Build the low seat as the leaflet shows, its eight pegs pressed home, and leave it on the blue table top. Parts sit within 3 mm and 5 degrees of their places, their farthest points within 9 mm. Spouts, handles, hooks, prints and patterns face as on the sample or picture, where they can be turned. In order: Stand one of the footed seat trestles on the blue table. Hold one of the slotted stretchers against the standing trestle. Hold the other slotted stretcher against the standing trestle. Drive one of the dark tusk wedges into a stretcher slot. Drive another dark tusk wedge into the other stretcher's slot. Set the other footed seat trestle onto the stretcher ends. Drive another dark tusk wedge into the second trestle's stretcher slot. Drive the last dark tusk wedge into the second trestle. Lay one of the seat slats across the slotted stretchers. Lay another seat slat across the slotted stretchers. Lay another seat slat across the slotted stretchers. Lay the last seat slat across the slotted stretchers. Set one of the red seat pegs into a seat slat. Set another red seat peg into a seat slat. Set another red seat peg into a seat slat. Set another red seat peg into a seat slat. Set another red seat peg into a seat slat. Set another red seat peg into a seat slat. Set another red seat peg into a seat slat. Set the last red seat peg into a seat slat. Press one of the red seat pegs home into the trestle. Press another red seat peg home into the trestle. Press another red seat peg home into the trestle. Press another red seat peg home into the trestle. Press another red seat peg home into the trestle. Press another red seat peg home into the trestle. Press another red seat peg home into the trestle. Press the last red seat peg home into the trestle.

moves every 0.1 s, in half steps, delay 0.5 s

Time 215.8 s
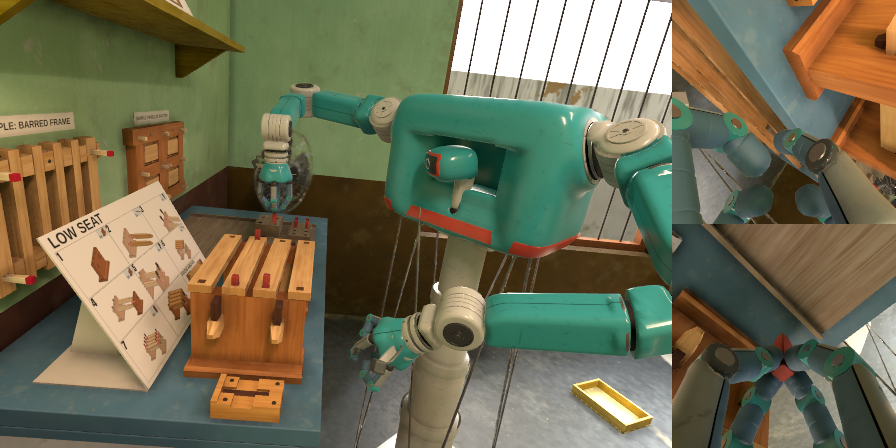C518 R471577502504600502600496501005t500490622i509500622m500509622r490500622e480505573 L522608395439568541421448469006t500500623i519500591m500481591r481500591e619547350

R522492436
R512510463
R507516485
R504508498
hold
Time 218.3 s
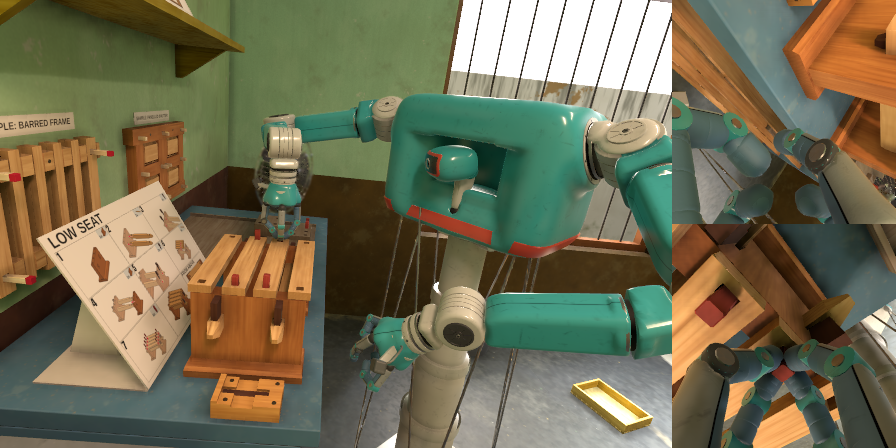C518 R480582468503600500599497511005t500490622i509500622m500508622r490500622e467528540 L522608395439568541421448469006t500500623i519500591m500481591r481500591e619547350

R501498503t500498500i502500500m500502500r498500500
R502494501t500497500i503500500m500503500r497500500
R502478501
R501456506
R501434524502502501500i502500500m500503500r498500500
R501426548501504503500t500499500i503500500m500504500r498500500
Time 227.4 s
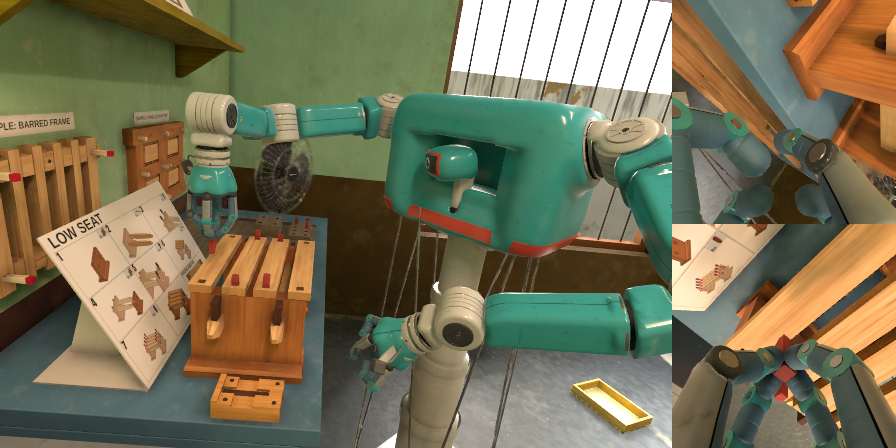C518 R452568420499600500600501503006t500491622i510500623m500510622r490500623e472519491 L521608395439568541421448469006t500500623i519500591m500481591r481500591e619547350

hold
R502496501
R502500501500498500500
R502510501502494501500
R502518504503492502500
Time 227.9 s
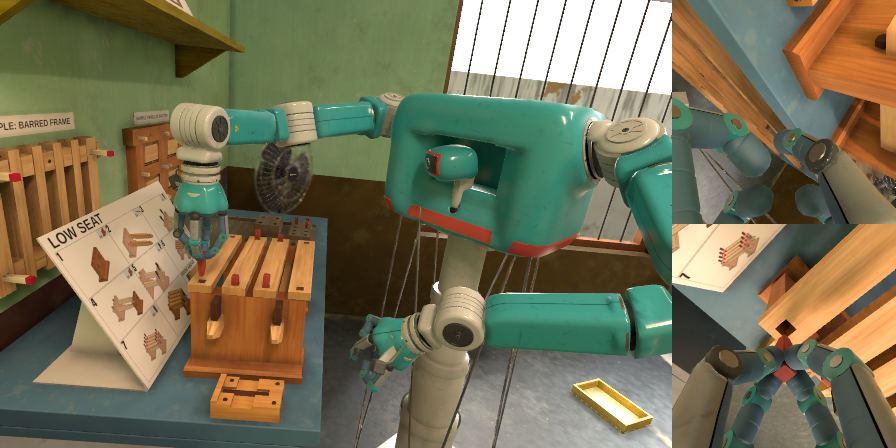C518 R451572408499600500600501504006t500491622i510500623m500510622r490500623e482517475 L521608395439568541421448469006t500500623i519500591m500481591r481500591e619547350

R503518502
R502514501
R504510500
R509508501
R509504501
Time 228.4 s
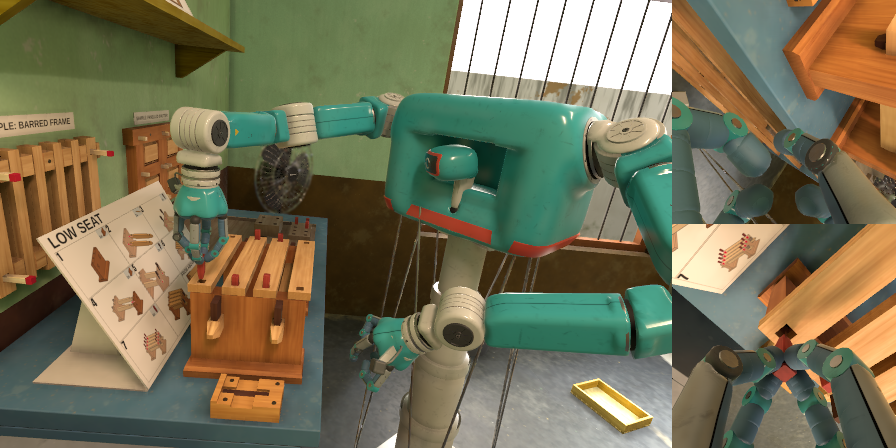C518 R451574409498600501600502506006t500491622i510500623m500510622r490500623e482518475 L522608395439568541421448469006t500500623i519500591m500481591r481500591e619547350

R506504502
R503508502
R502514501
R500516500
R500512500
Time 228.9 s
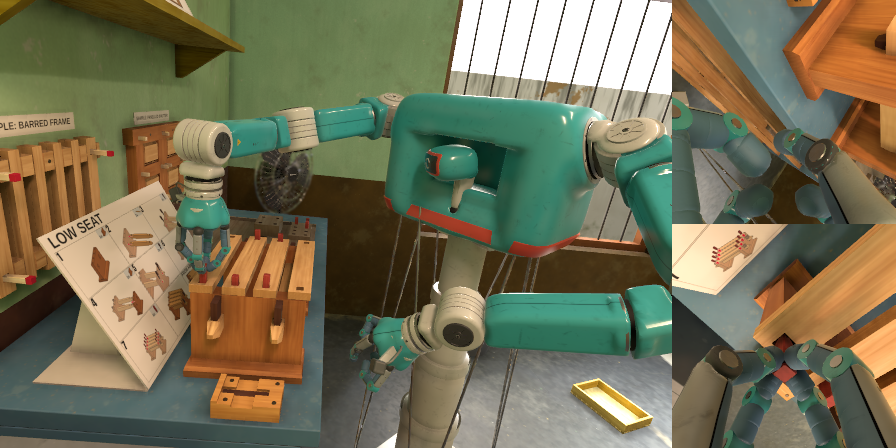C518 R452578408498600502600502508006t500491622i510500623m500510622r490500623e483520474 L522608395439568541421448469006t500500623i519500591m500481591r481500591e619547350

R502508501
Ri479499487r521499487
Ri479499486m500481488r521499486
hold
R502500501t500508495i488499493m500489494r513499493
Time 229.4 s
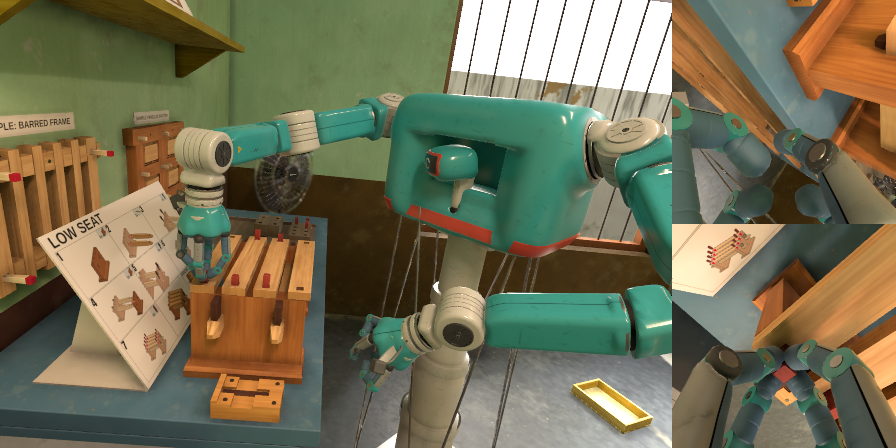C518 R452581408498600501600502508006t500491622i509500623m500510622r490500623e484522474 L522608395439568541421448469006t500500623i519500591m500481591r481500591e619547350

R502496501t500501500i499500500m500499500r501500500
R502494501t500499500i501500500m500501500r499500500
R502494501t500497500i502500500m500502500r497500500
R502484501t500497499i503500499m500503499r497500499
R502464501t500497499i503500499m500503499r497500499
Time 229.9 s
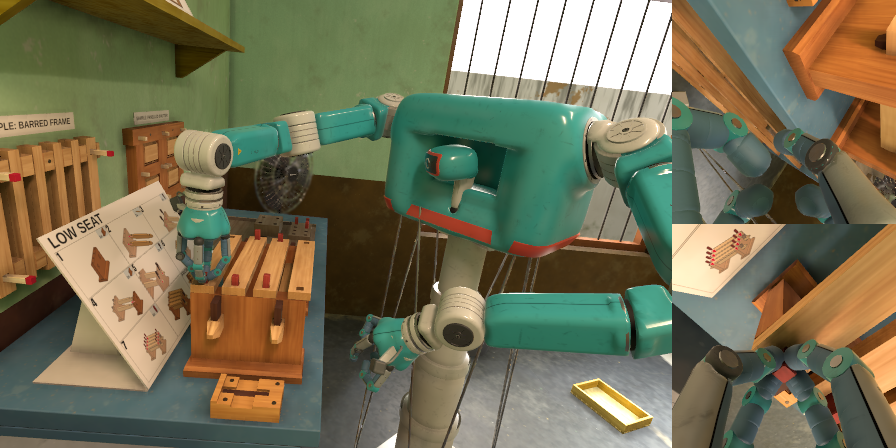C518 R452582408498600501600502508006t500491622i509500623m500510622r490500623e484522474 L522608395439568541421448469006t500500623i519500591m500481591r481500591e619547350

R504448512m500503500
R508444536t500497500i503500500m500501500r497500500
R512448564t500498501m500501501
R517452586501502498500t500498501i502500501m500501501
R520458600
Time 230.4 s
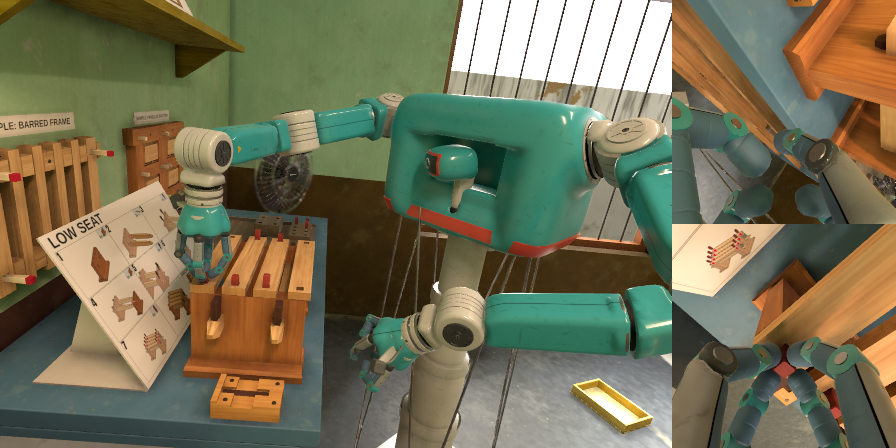C518 R452580408498600502600502508012t500487622i512500623m500513622r487500623e483521474 L521608395439568541421448469006t500500623i519500591m500481591r481500591e619547350

R522462604
R522466604
R522470604500500500500e476484605
R523476607500502500500e484482608
R524482608e493482609
